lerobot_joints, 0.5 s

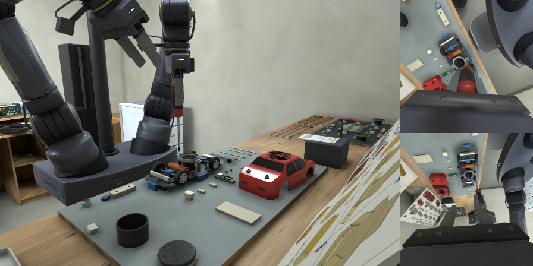R joints 20 10 31 80 16 87 -79, 425 -136 323, 1 67 -74, -100 1 1, 48. L joints -46 22 -4 89 -13 83 100, 369 5 221, 0 0 -100, -82 57 0, 29. Torso joints 404. Base. Camera 882 -495 298, -64 74 -23, 76 65 -1
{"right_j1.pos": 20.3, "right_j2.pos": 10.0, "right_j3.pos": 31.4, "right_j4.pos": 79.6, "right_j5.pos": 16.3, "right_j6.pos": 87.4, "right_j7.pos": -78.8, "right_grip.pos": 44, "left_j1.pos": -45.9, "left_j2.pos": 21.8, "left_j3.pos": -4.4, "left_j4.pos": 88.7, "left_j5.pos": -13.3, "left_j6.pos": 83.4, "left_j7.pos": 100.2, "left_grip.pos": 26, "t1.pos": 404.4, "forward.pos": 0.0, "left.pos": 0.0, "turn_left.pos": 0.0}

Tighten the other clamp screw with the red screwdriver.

{"right_j1.pos": 20.3, "right_j2.pos": 10.0, "right_j3.pos": 31.4, "right_j4.pos": 79.6, "right_j5.pos": 16.3, "right_j6.pos": 87.4, "right_j7.pos": -78.8, "right_grip.pos": 44, "left_j1.pos": -51.5, "left_j2.pos": 22.0, "left_j3.pos": -11.8, "left_j4.pos": 88.7, "left_j5.pos": -11.2, "left_j6.pos": 83.0, "left_j7.pos": 141.5, "left_grip.pos": 0, "t1.pos": 404.4, "forward.pos": 0.0, "left.pos": 0.1, "turn_left.pos": 0.0}
